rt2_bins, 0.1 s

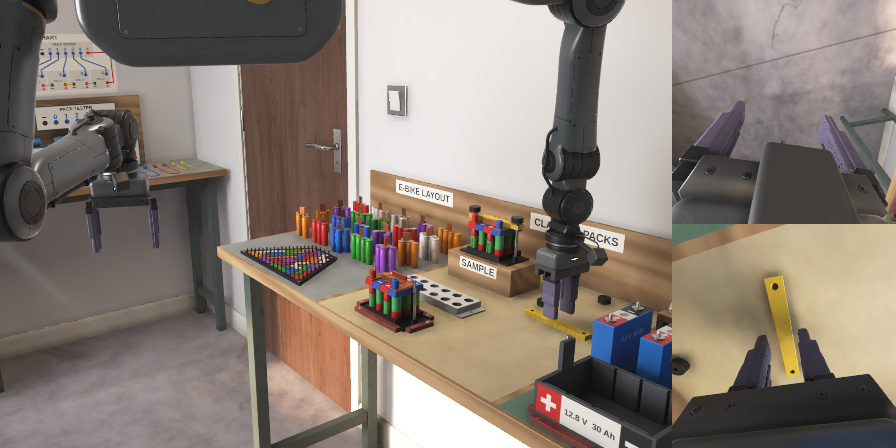R 114 -612 36, 0 0 -100, -34 94 0, 36. L 261 186 184, 0 0 -100, 0 -100 0, 94. Base. Camera -907 2 523, 95 -17 -27, -18 -98 -2

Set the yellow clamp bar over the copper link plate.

0 128 128 124 128 128 128 158 128 128 128 128 128 128 0 128 128 128
